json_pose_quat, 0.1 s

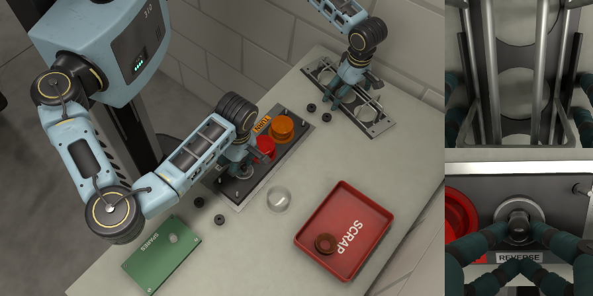R 406 -114 55, -1 0 -100, -31 -95 0, 14, tips 18 -15 131, 19 15 131, -19 7 127, -19 -5 127. L 598 232 14, 0 0 -100, -55 -84 0, 107, tips 19 62 131, 19 -62 131, -19 -62 131, -19 62 131. Base. Camera 596 -530 927, -24 44 -87, 91 40 -5
{"right": {"position": [0.406, -0.114, 0.055], "rotation": [0.001, -0.987, 0.159, 0.004], "gripper": 0.014, "thumb": [0.018, -0.015, 0.131], "index": [0.019, 0.015, 0.131], "middle": [-0.019, 0.007, 0.127], "ring": [-0.019, -0.005, 0.127]}, "left": {"position": [0.598, 0.232, 0.014], "rotation": [0.000, 0.958, -0.285, -0.002], "gripper": 0.107, "thumb": [0.019, 0.062, 0.131], "index": [0.019, -0.062, 0.131], "middle": [-0.019, -0.062, 0.131], "ring": [-0.019, 0.062, 0.131]}, "base": [0.000, 0.000, 0.000]}

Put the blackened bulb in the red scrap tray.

{"right": {"position": [0.405, -0.114, 0.067], "rotation": [0.001, -0.987, 0.160, 0.001], "gripper": 0.000, "thumb": [0.018, 0.005, 0.121], "index": [0.019, -0.015, 0.114], "middle": [-0.019, -0.011, 0.116], "ring": [-0.019, 0.013, 0.116]}, "left": {"position": [0.597, 0.232, 0.015], "gripper": 0.108, "middle": [-0.019, -0.061, 0.131], "ring": [-0.019, 0.061, 0.131]}}
